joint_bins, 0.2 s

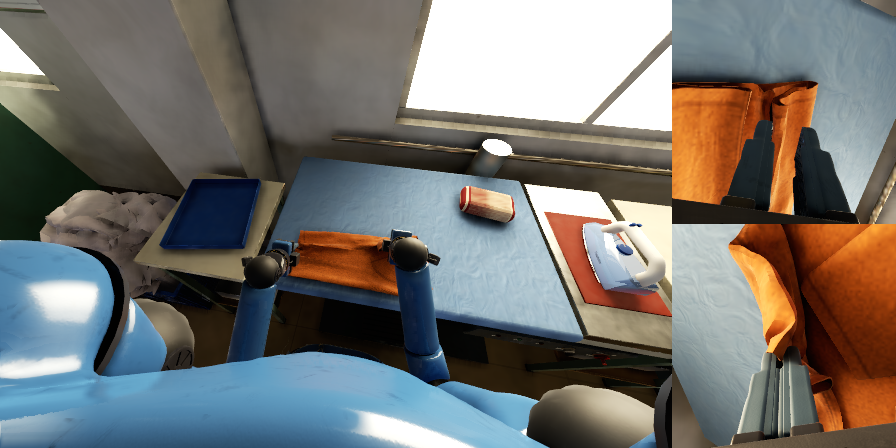R joints -21 -2 129 -12 -93 -74, 491 -108 921, 59 1 -81, -81 -1 -59, 3. L joints -1 -23 142 -1 -77 -89, 420 212 907, 67 0 -74, 74 0 67, 20. Torso joints 637. Base. Head 10 55. Camera 101 13 1552, 56 10 -82, 18 -98 0

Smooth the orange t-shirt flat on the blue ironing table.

123 112 132 122 147 135 0 128 128 128 128 128 128 53 128 128 128 128 128 128
